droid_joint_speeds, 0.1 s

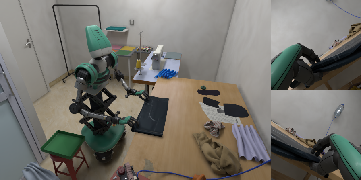R joints -4 27 5 103 -16 3 44, 570 -330 814, 82 6 -57, 57 4 82, 20, tips 15 26 124, 24 61 125, 6 62 126, -10 40 66, -21 39 60. L joints 14 28 -46 110 -68 -41 90, 539 53 814, 81 -12 -58, -57 8 -82, 21, tips 15 -26 124, 23 -62 125, 6 -62 125, -10 -40 66, -22 -39 59. Torso joints 209. Base. Camera 930 -1262 1731, -32 80 -51, 93 36 -1

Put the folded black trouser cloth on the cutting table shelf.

[-0.02, -0.02, 0.01, 0.01, 0.00, 0.01, -0.01, 0.88, 0.001, 0.015, 0.000, 0.000, -0.015, 0.000, 0.000, -0.015, 0.000, 0.000, 0.000, 0.000, 0.000, 0.000, 0.000, -0.03, 0.01, 0.00, 0.01, -0.05, -0.01, 0.04, 0.86, 0.000, -0.016, 0.000, 0.000, 0.015, 0.000, 0.000, 0.015, 0.000, 0.000, 0.000, 0.000, 0.000, 0.000, 0.000, 0.000, 0.000, 0.000, 0.00]
